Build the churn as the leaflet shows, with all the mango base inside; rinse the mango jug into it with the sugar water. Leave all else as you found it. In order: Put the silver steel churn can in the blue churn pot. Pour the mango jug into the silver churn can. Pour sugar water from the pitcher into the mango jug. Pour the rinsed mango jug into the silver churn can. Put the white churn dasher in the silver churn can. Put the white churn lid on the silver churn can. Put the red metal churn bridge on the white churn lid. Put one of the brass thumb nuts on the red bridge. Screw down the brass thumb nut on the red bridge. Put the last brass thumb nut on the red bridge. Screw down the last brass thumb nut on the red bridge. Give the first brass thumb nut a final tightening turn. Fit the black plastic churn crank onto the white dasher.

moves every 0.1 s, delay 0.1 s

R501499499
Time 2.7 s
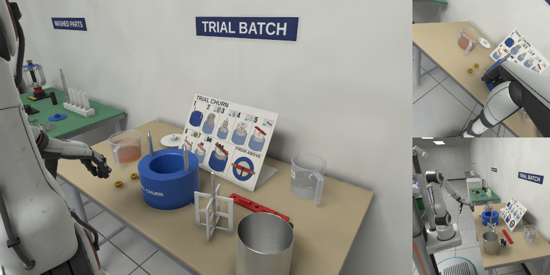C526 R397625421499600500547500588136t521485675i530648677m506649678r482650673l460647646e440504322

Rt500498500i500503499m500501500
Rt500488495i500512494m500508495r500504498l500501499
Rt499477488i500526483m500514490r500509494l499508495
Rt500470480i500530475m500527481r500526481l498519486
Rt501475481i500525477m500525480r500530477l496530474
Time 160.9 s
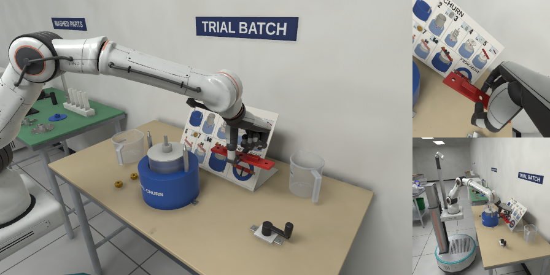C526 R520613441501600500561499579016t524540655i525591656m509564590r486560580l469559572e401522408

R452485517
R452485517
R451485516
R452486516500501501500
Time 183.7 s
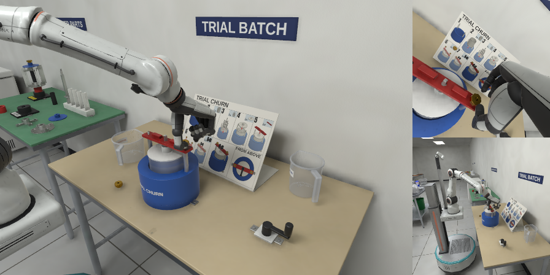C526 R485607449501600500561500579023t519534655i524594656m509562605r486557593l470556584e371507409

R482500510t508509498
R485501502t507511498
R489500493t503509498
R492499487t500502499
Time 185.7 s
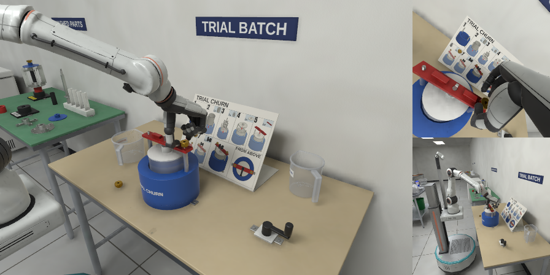C526 R478608452501600500562500579016t526541655i524594657m509562605r486557593l470556584e365506408

R498500485t498498500
R505500485
R511500487t498497501
R515500487i500497499
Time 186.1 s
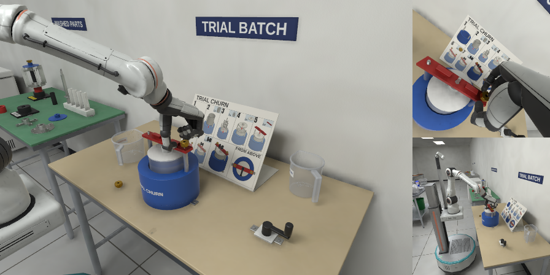C526 R478607447500600500561499579018t525540654i524598658m509562605r486557593l470556584e367506408

R515500492i500495498
R514499500i500495498
R511499508
R507500513i500499500
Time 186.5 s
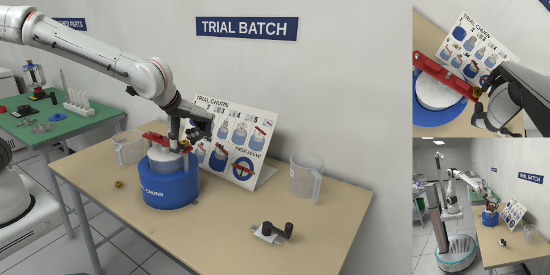C526 R485607445500600500562500579017t525539655i524593656m509562605r486557593l470556584e372508408

R501499514i500501501
R493499514
R487499514t501503499
R482500514t505505498
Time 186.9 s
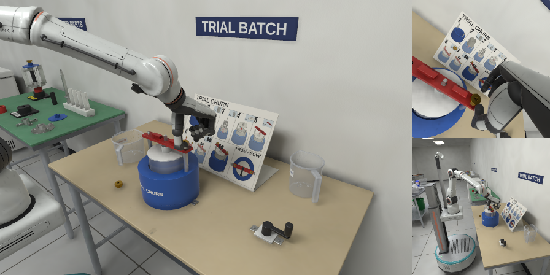C526 R485608449500600500561500579023t519534656i524594657m509562605r486557593l470556584e371507409

R482499510t507509498
R484499502t507511497
R488499493t504509497
R492499488t501504499
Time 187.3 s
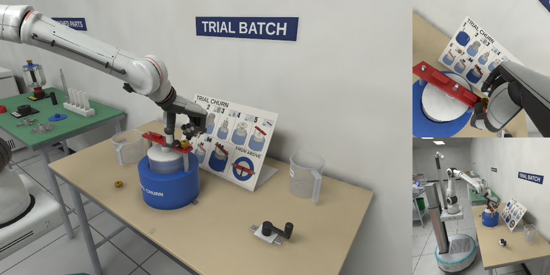C526 R478608452501600500562500579016t526541654i524594657m509562605r486557593l470556584e365506408

R498500486t499499501
R505500485t498497501
R511500487t498496501
R515500487i500497499
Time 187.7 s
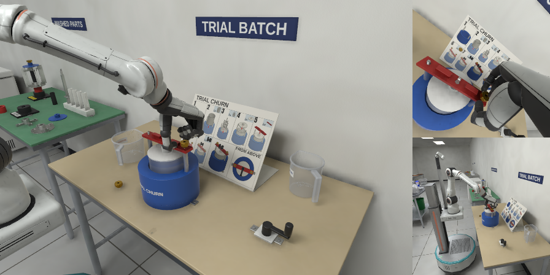C526 R478607447500600500562499579018t525541654i524598658m509562605r486557593l470556584e367506408

R515500492i500494498
R513499501
R510499508i500498499
R507500512i500501500
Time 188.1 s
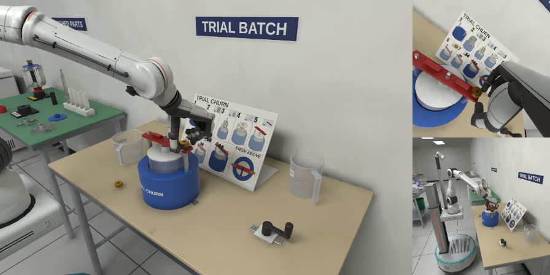C526 R484608445500600500562500579017t525539655i524593656m509562605r486557593l470556584e372508408

R501499514i500501500
R493499515
R487499514t501503499
R483500513t505506499
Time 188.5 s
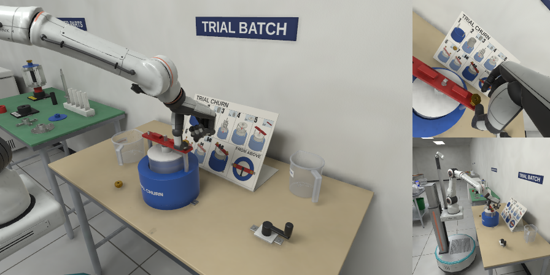C526 R485608449500600500561500579023t519534656i524594656m509562605r486557593l470556584e371507409

R482499510t507508498
R484499503t507511497
R488499494t504509497
R492500488t501503499
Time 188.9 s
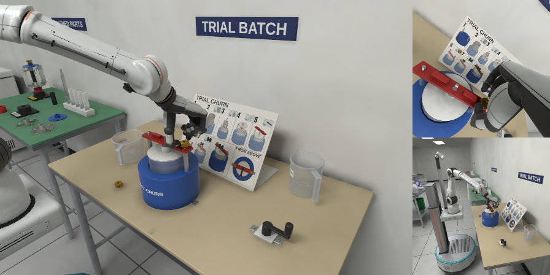C526 R478608452501600500562500579016t526541654i524594656m509562605r486557593l470556584e365506408

R498500485t499498501
R505499485t498497501
R507499489t498497501
Ri500496499
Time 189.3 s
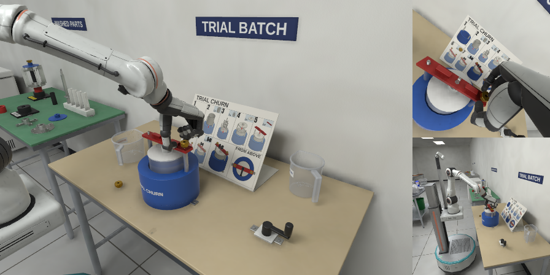C526 R478607447500600500562500579018t525540654i524598657m509562605r486557593l470556584e366506408

Ri500494499
R499500497i500493498
Ri501492498
Ri501491498
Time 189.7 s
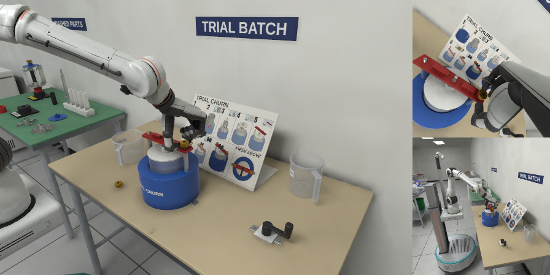C526 R479607446500600500562500579020t524539655i523599658m509562605r486557593l470556584e366506408

R502500495i501490497
R509500492i502489497
R513501493
R513500499i501491497
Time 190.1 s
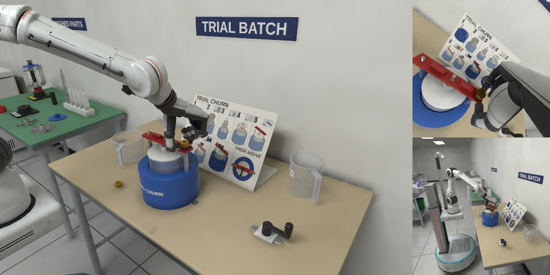C526 R482607444500600500562500579017t524539655i524593656m509562605r486557593l470556584e370507407

R510499507
R507499513i500502501
R501499515i499505502
R493499514i499506502
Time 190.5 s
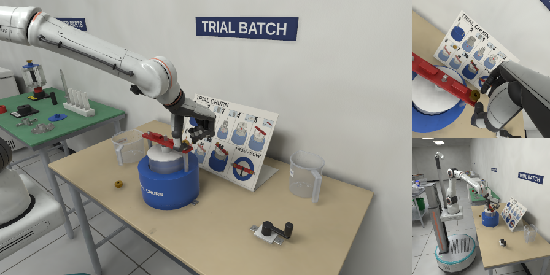C526 R486608448500600500562500579016t523538655i525589655m509562605r486557593l470556584e373508409

R487500513
R483500514t506505499
R482501511t508507498
R484501504t508509497
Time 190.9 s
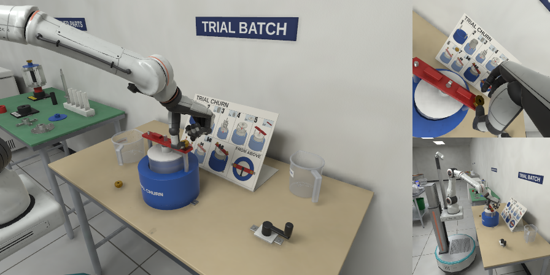C526 R481607451500600500561500579023t522533656i524594657m509562605r486557593l470556584e368507409

R488500494t504509497
R492499488t500502499
R498499485t498499501
R505499485t497497501
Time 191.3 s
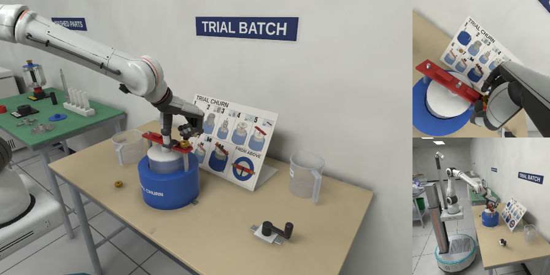C526 R476608449501600500562500579014t527542653i524594657m509562605r486557593l470556584e365506408

R511500487
R515500487
R515500492i500495498
R513500501i501495498
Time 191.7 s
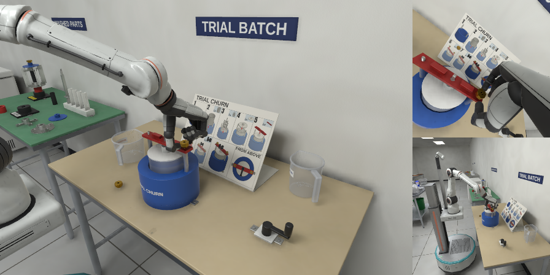C526 R482607444500600500562500579018t524540654i524596657m509562605r486557593l470556584e370507407

R510500508i500498499
R507499512
R501499514i500501500
R493499514
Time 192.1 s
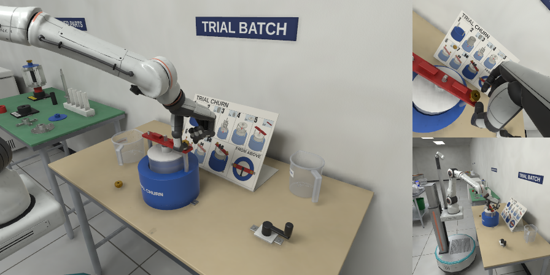C526 R486608448500600500562500579018t524538655i524593656m509562605r486557593l470556584e373508409

R487500514i500501501
R483500514
R482500510t508508499
R484500504t509510498
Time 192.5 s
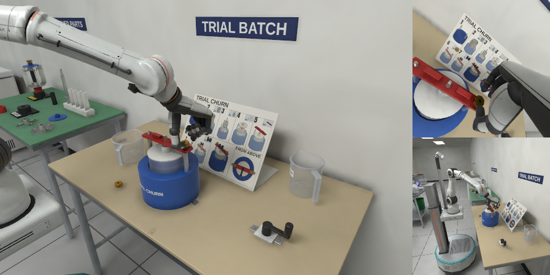C526 R481608451500600500561500579024t521532656i524594657m509562605r486557593l470556584e368507409

R488499494t505510498
R491499488t502504499
R497500485t498499500
R505500485t497496501
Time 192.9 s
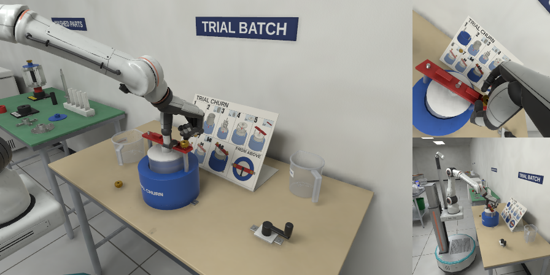C526 R476608449501600500562499579014t527543654i524594657m509562605r486557593l470556584e364506408

R511500487
R515500487i500496499
R515500492i500494498
R514499501i500494498
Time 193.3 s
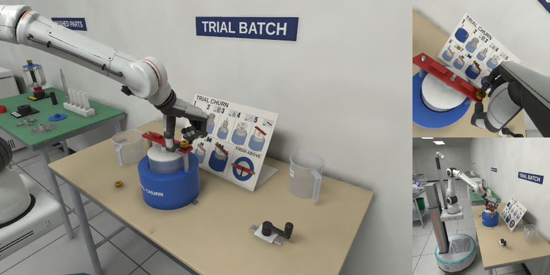C526 R482608444500600500562500579019t524539655i524596657m509562605r486557593l470556584e370507407

R510499508i500498499
R507499513i500501500
R501499514
R493500514
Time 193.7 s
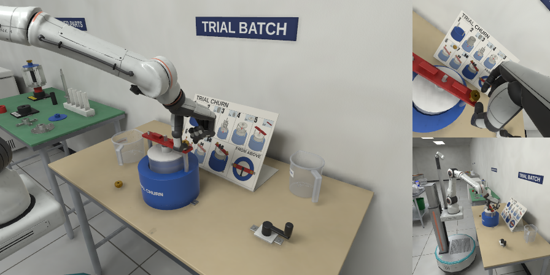C526 R486607448500600500562500579019t524538655i524593656m509562605r486557593l470556584e373508409

R487500514t502503499
R483500514t505505498
R481500510t508509498
R483500503t509511497
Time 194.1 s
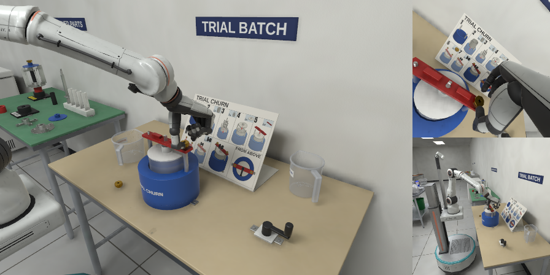C526 R481608451500600500561500579025t521532656i524594656m509562605r486557593l470556584e368507409

R488499494t505510497
R492499488t501503499
R497499485t498498501
R505500485t497496501
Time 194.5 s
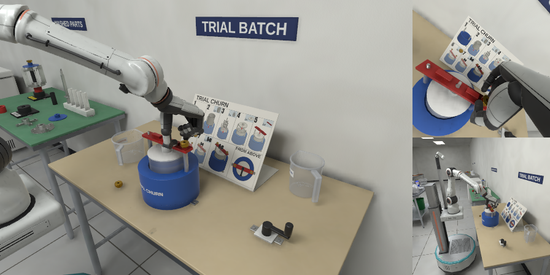C526 R476608449501600500562500579014t527543653i524594656m509562605r486557593l470556584e364506408

R511500487i500499500
R515500487t499499500
R515500492i500494499
R514500501
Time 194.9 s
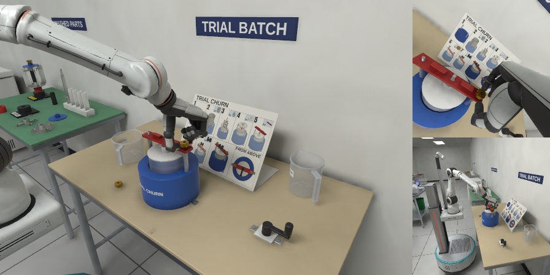C526 R482607444500600500562500579018t525539654i524596657m509562605r486557593l470556584e370507407

R509500505
R504499503i500500499
Ri500501500
hold
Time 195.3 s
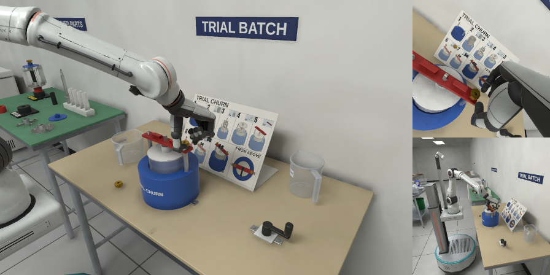C526 R485608445500600500562500579016t525540654i524593656m509562605r486557593l470556584e372508408

hold
R501499506
R502499512
R497499515
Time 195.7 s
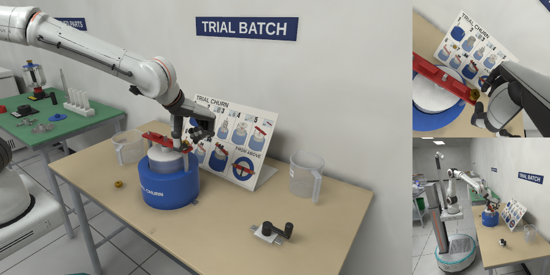C526 R486607447500600500562500579017t525540654i524594656m509562605r486557593l470556584e373508408

R490499514
R484500514
R481501513t507507499
R482501508t509509498
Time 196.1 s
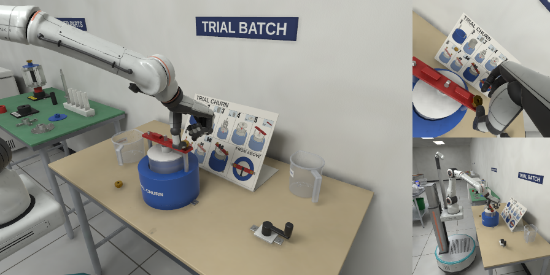C526 R482607450501600500561500579024t519533656i524594656m509562605r486557593l470556584e369507409

R486501499t507510498
R490500490t503507498
R494499486t499500500
R501499485t497497501
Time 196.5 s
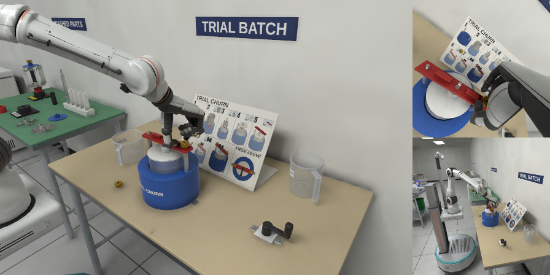C526 R476607450501600500562500579013t527543654i524594656m509562605r486557593l470556584e364506408

R508500486t497496501
R514500487
R516500489i500495499
R514500496
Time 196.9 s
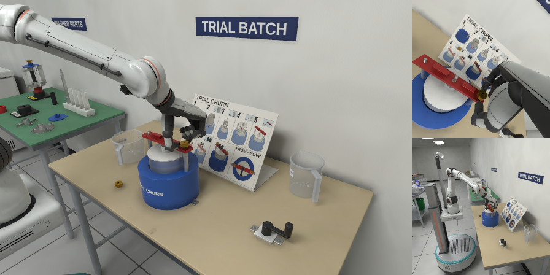C526 R481607445500600500562500579019t524540655i524597657m509562605r486557593l470556584e369507407

R512500504i500496499
R509499511i500499500
R504500514i500501500
R497499514i500501500
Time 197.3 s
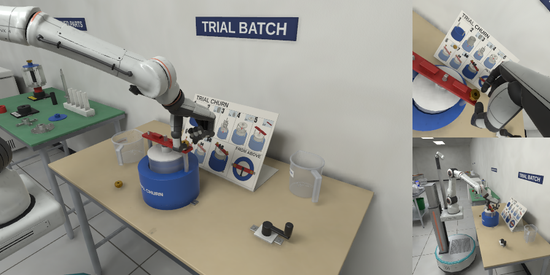C526 R486608447500600500562500579017t524539655i524593657m509562605r486557593l470556584e373508408

R490499514
R485500514t504504499
R481500512t507507499
R481501507t509509498
